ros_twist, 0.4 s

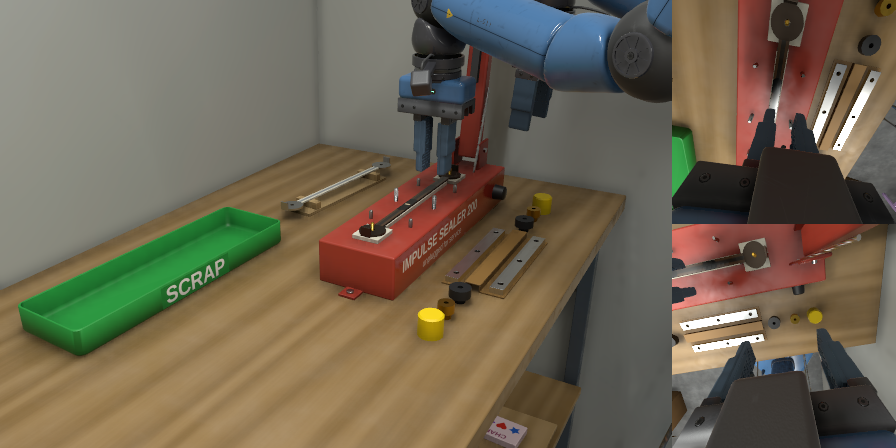R 423 -103 172, 9 0 -100, 2 -100 0, 75. L 515 22 118, 0 0 -100, -100 -2 0, 22. Camera 122 881 428, 50 -77 -40, -84 -54 -1

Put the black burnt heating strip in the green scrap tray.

right_twist: {linear: {x: 0.000, y: 0.000, z: 0.000}, angular: {x: 0.00, y: 0.00, z: 0.00}}
right_gripper: {position: 0.075}
left_twist: {linear: {x: 0.031, y: -0.005, z: -0.071}, angular: {x: 0.00, y: 0.00, z: 0.00}}
left_gripper: {position: 0.022}
